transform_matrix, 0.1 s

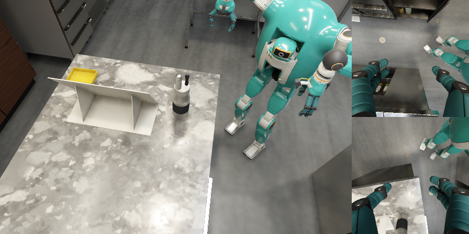R 340 -270 1169, 0 1 -100, -49 87 1, 80, tips 0 -49 145, 12 48 147, -12 48 147. L 438 269 1131, 1 0 -100, -79 -62 0, 92, tips 0 55 145, 12 -54 147, -12 -54 147. Base. Camera 1256 345 1912, -40 -40 -82, -73 68 2
right matrix: -0.873 -0.488 -0.004 0.340 -0.488 0.873 0.012 -0.270 -0.002 0.012 -1.000 1.169; gripper: 0.080; thumb: 0.000 -0.049 0.145; index: 0.012 0.048 0.147; middle: -0.012 0.048 0.147
left matrix: 0.618 -0.786 0.009 0.438 -0.786 -0.618 -0.005 0.269 0.010 -0.004 -1.000 1.131; gripper: 0.092; thumb: 0.000 0.055 0.145; index: 0.012 -0.054 0.147; middle: -0.012 -0.054 0.147
base: 0.000 0.000 0.000

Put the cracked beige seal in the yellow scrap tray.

right matrix: -0.873 -0.488 -0.003 0.340 -0.488 0.873 0.012 -0.269 -0.003 0.012 -1.000 1.169; thumb: 0.000 -0.050 0.145; index: 0.012 0.049 0.146; middle: -0.012 0.049 0.146
left matrix: 0.619 -0.785 0.010 0.437 -0.785 -0.619 -0.004 0.269 0.010 -0.005 -1.000 1.131; thumb: 0.000 0.055 0.146; index: 0.012 -0.054 0.146
base: -0.021 -0.030 0.063
